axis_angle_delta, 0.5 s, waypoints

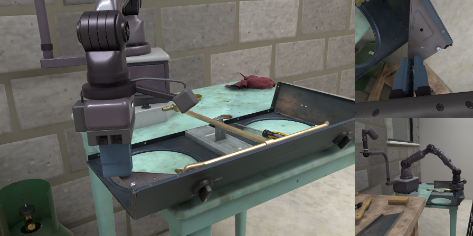R 510 -44 93, 0 0 -100, 99 -12 0, 6. Camera 960 -32 307, -93 16 -32, 18 98 -4

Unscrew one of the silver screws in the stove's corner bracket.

position: 0.0 0.0 0.0; rotation: 0.01 0.00 1.00 44.6; gripper: 0.5
